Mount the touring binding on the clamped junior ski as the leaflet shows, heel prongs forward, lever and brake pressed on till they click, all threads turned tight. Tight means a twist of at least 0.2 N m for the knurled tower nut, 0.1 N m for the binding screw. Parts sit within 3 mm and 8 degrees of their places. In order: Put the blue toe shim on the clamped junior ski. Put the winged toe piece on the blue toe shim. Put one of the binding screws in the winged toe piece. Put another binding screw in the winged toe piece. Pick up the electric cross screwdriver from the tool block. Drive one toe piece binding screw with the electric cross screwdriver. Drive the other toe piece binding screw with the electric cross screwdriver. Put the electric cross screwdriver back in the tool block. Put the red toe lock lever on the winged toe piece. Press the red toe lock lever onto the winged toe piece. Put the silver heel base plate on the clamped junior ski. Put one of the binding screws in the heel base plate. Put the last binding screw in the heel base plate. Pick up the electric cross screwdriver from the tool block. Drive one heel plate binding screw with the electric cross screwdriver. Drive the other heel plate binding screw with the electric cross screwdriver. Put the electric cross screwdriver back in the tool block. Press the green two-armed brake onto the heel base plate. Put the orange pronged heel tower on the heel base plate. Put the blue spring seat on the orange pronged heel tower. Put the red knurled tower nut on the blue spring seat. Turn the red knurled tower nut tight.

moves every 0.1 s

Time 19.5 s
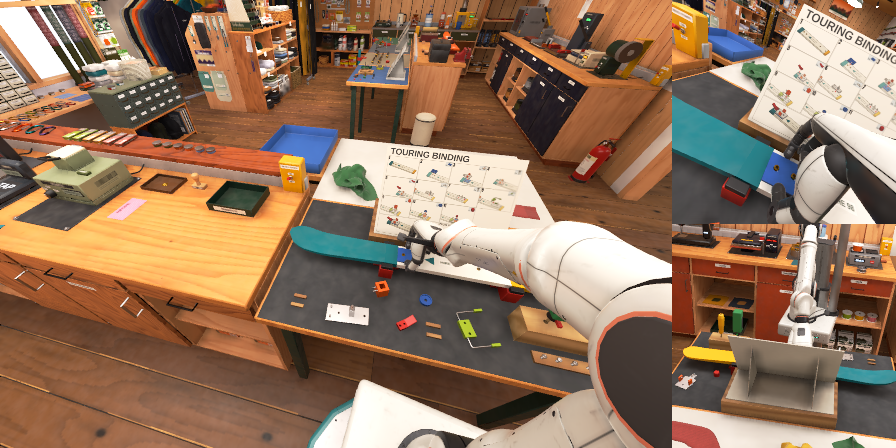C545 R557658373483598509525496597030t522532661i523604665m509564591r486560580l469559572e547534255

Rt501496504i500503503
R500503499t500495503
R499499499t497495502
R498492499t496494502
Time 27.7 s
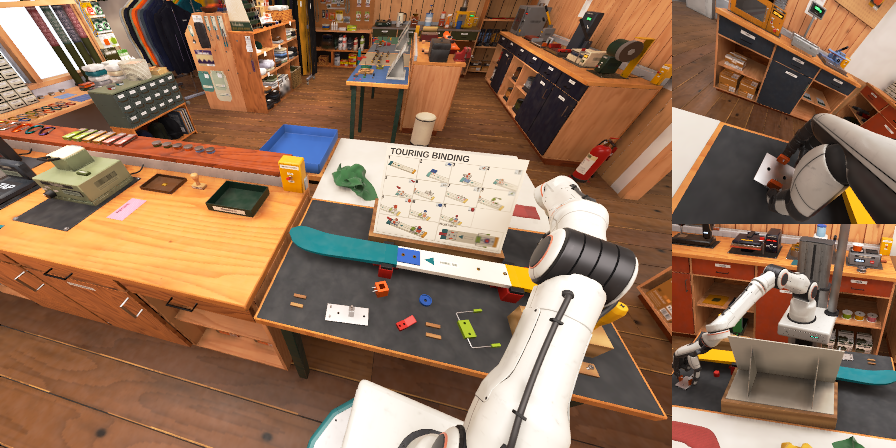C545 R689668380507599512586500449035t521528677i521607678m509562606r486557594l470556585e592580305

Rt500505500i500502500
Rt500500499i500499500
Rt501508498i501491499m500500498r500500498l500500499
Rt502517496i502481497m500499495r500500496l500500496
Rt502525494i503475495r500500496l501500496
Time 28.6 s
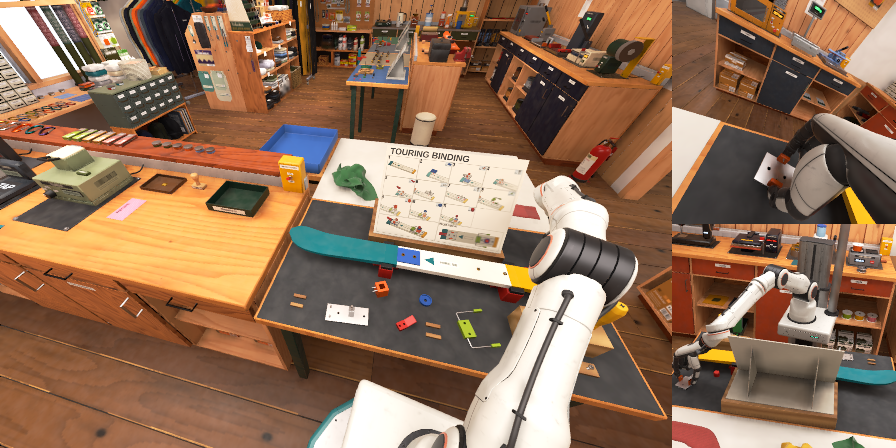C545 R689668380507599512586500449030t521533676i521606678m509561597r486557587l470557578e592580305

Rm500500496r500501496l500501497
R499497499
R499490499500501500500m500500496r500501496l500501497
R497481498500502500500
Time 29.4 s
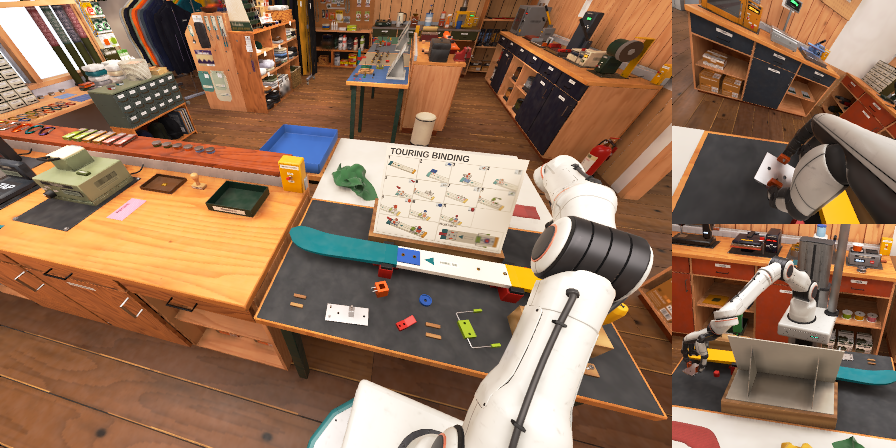C545 R680653377509599512578500437030t521533676i521606678m509563590r486559580l469559573e587571303

R451478480499515500500
R449483480499515501500r500502499
R449487480499516502500
R447489482498516502500
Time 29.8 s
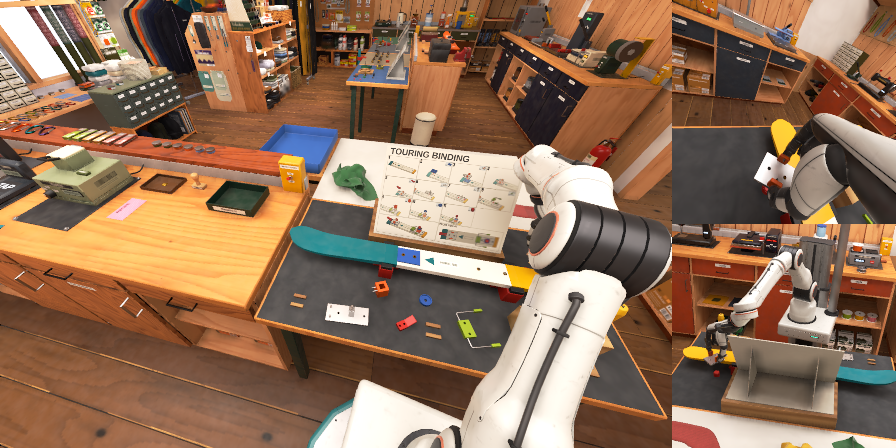C545 R656645368512599510559501419031t521533676i521606678m509564589r486561579l469560572e576559298

R446491483498516501500
R446492484498516501500
R446493484499515502500
R445494486499515502500
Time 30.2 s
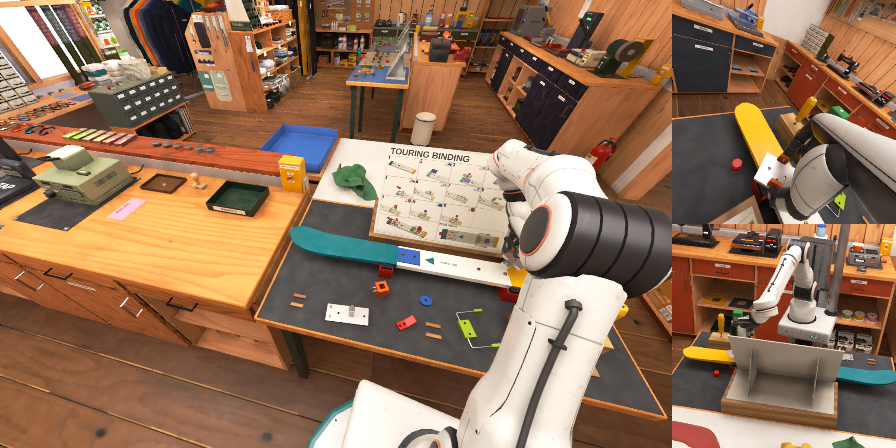C545 R633642361514599507539501408031t521533676i521606678m509564589r486561579l469560572e567552294

R446495488498516502500
R445497490498516502500
R444497493499515502500
R445497494499515502500
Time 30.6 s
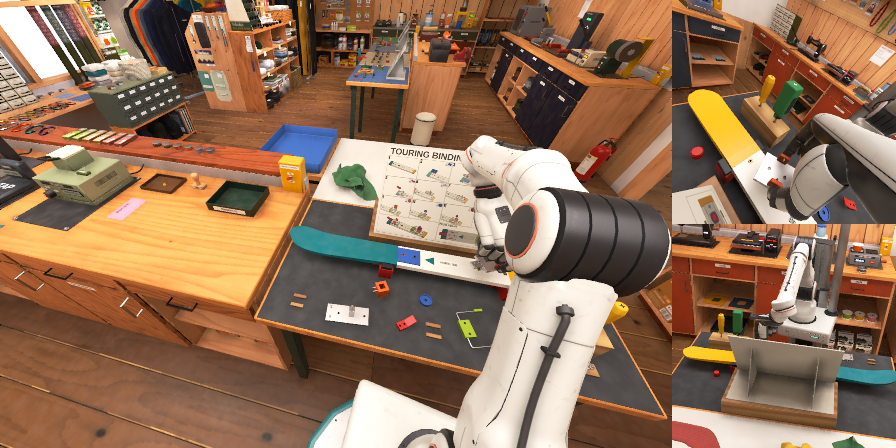C545 R612641358515599504520501402031t521533676i521606678m509564589r486561579l469560572e561549292

R444497497499516502500
R445498500499516501500
R444499503499516501500
R444500507500515502500t501524494
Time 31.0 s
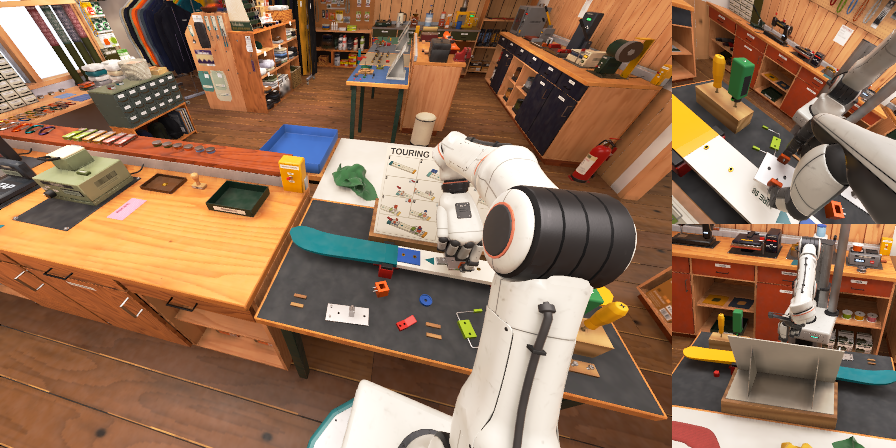C545 R588640358516599500496500400031t521533676i521606678m509564589r486561579l469560572e555549294

R447501512500515502500
R447503516500514502500
R450505522500509502500
R456507525
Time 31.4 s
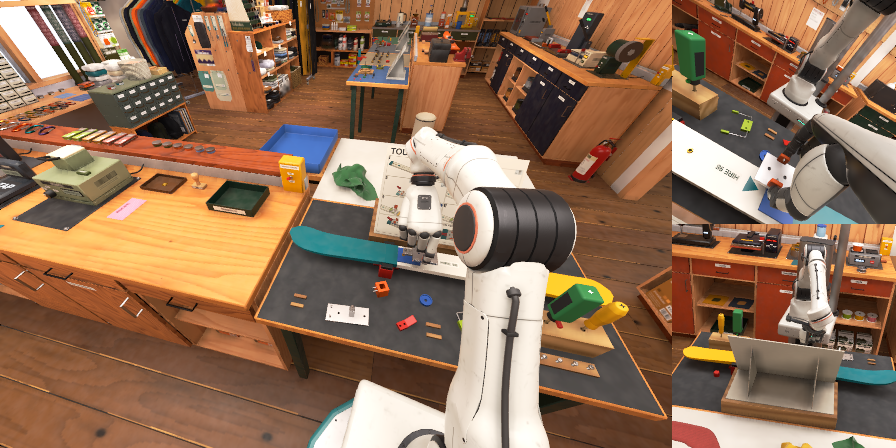C545 R563641367515599496477500403031t521533676i521606678m509564589r486561579l469560572e550554301

R470513521501501501500
R484516513
R494511505
hold
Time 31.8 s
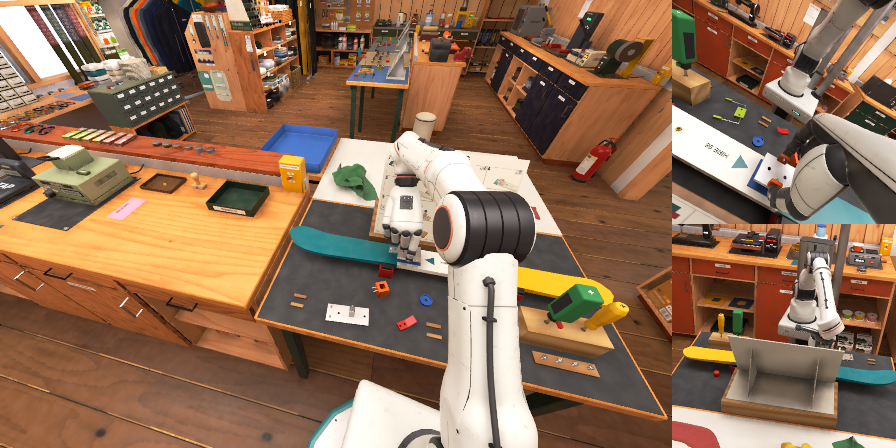C545 R556647372515599496476500403031t521533676i521606678m509564589r486561579l469560572e547560307

hold
R501498499
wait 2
R501499499
R502499499
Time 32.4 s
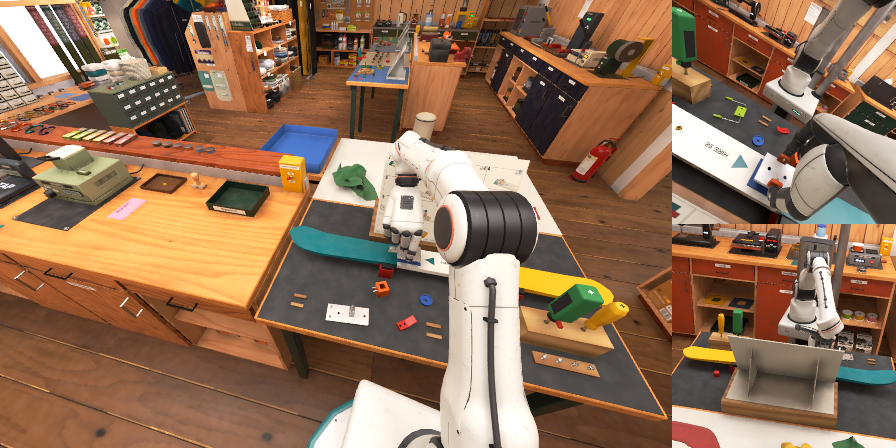C545 R556647372514599497477501403031t521533676i521606678m509564589r486561579l469560572e547560307

hold
hold
hold
R502505500
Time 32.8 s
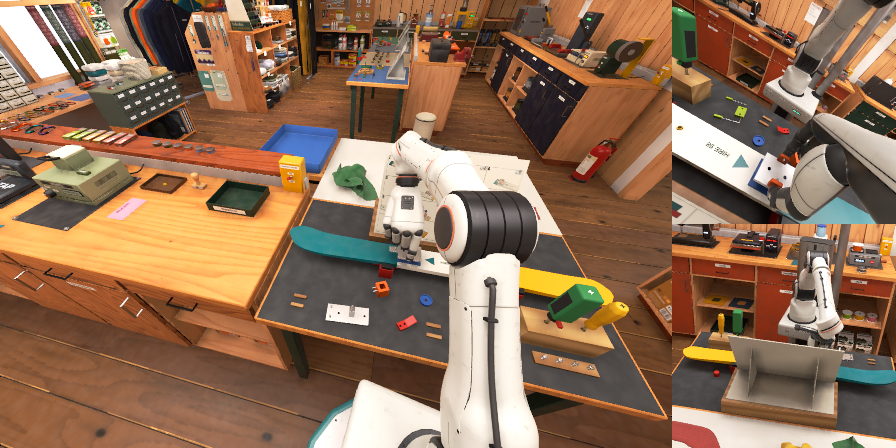C545 R557647373514599497477501403031t521533676i521606678m509564589r486561579l469560572e547560307

R504510501
R504508501
R502502499
R501501498
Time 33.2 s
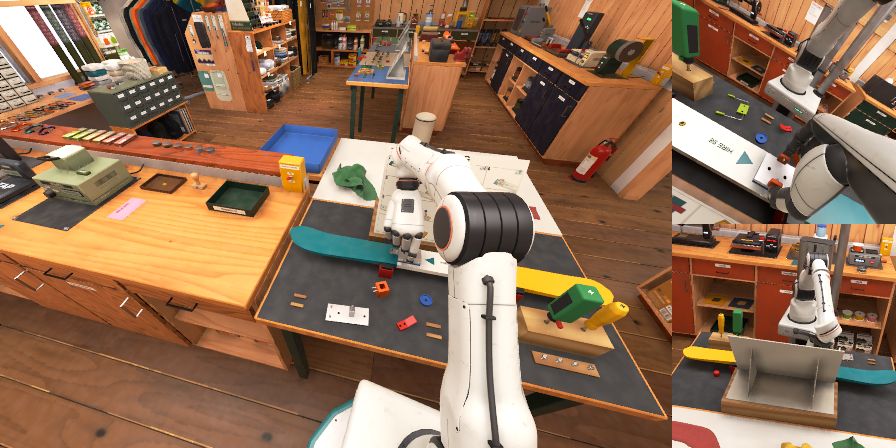C545 R558650373514599497476500403031t521533676i521606678m509564589r486561579l469560572e548561308

R500503499
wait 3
R501500498t501518497i503482497
Rt500506499i501494499
Rt500499500i500501500
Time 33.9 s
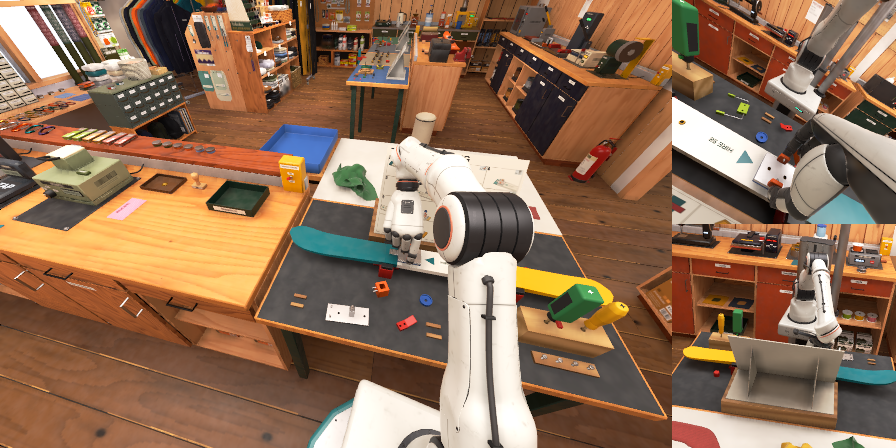C545 R558651373514599497477501403032t521532676i521606678m509564589r486561579l469560572e548562309

Rt500499500
Rt500498500i499502500
Rt500498500i500502500
Rt500493500i500506500m500499503r500499502l500499502
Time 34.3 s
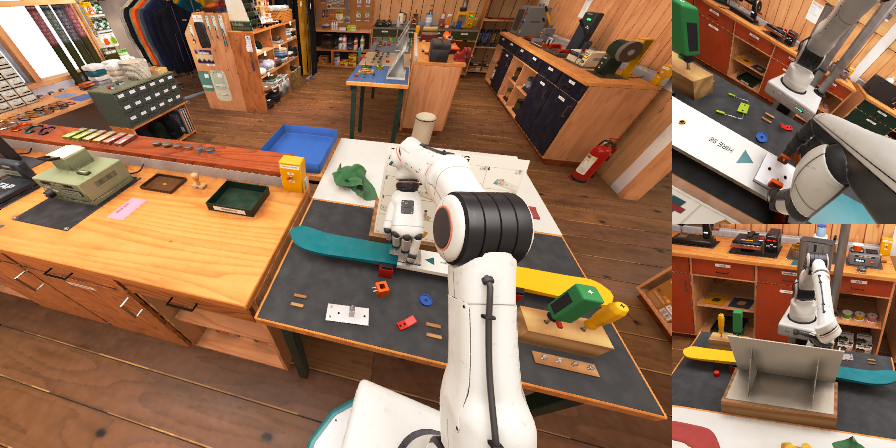C545 R558651373514599497477501403035t520530676i521609678m509564589r486561579l469560572e548562309

Rt501490500i501507500m500499508r500500505l500500504
Ri500504500m500497511r500497508l501498505
Ri500500501m500498510r500499504l502497508
R500498499i500499500m500500508r500496506l501498505
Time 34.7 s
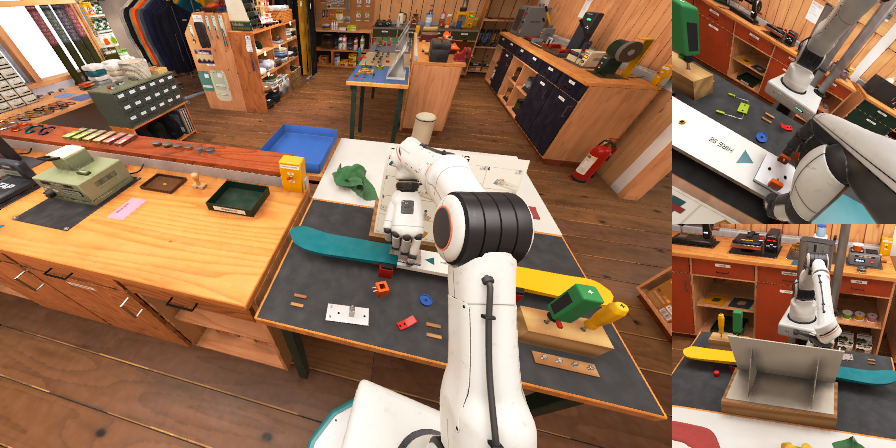C545 R558652373514599497477501403046t521520676i521614678m509561600r486559586l469557578e548562309

R500491499i500499500m500501505r500498506l500500504
R501483499m500501503r500499506l500500502
R501477499r500500503l500500502
R500477499m500500501r500500502
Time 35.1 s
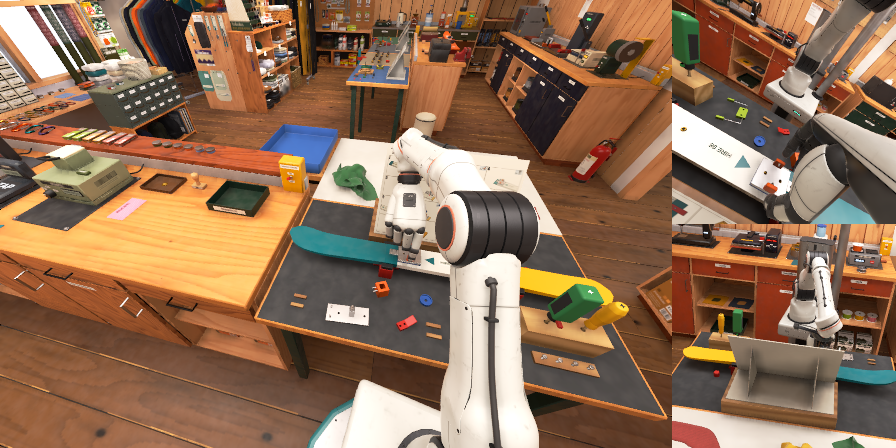C545 R558644373514599498477501403047t521520676i521613678m509562605r486557593l469557583e548560307

R500485499l501499501
Rl501499501
Rl501499501
hold
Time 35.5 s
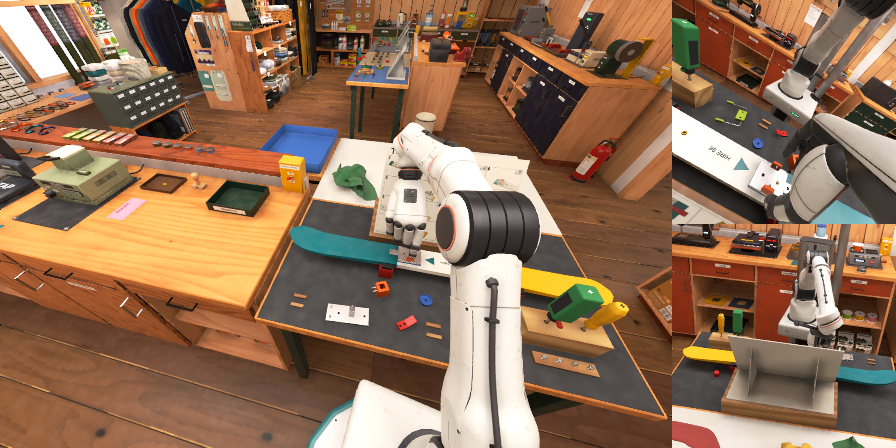C545 R558642373514599497477501403047t521520676i521613678m509562605r486557594l470556584e548560307

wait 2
Rt500499501i500502501
Rt500492502i500510502
Rt500479502i500522501
Rt500472499i500525499
Rt500474497i500524497
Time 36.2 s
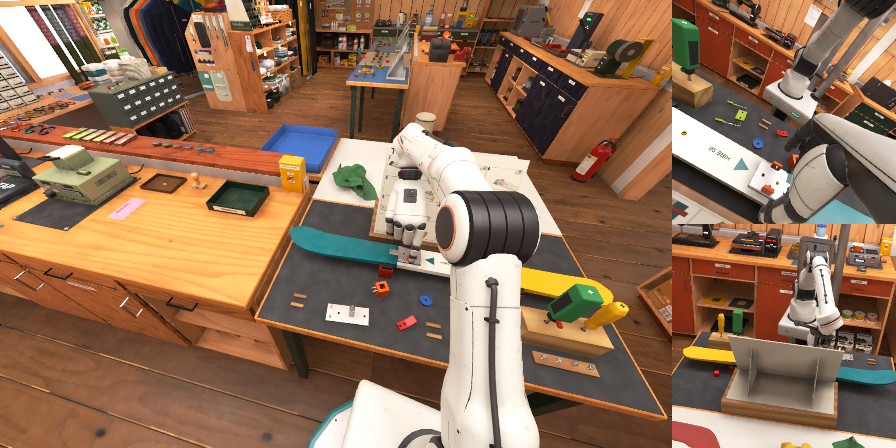C545 R558642373514599497477501403070t521505679i521630680m509562605r486557594l470556584e548560307

hold
hold
hold
hold
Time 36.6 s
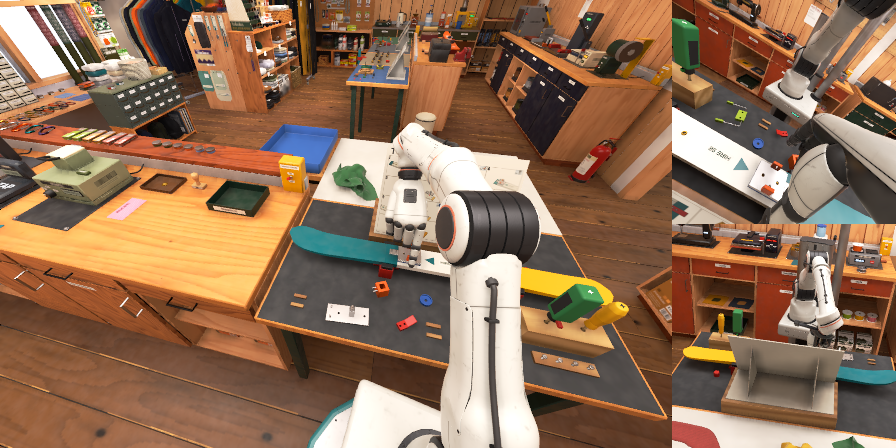C545 R558642373514599497477501403098t521484675i521645677m509562605r486557594l470556584e548560307

R501498498500495501500t500505502i500494501
R502498498500489502500t500510502i500489501
R503494495500486502500t500511501i500490500
R506490490499485502500t500511500i500494498
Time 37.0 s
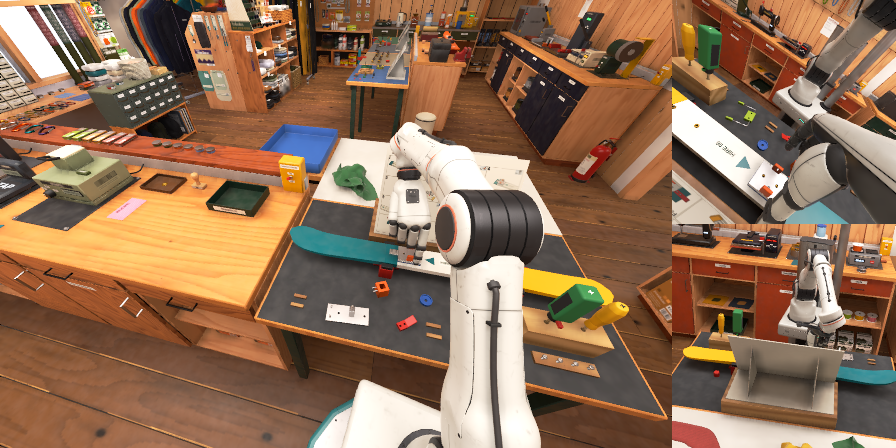C545 R558640372511599499493500400082t521494677i521633679m509562605r486557594l470556584e547558305

R515491477499484502500i500494499
R524495465499483502500i500489500
R529499459498483502500t500503498i500487500
R529502459498484501500t500509500i500488500
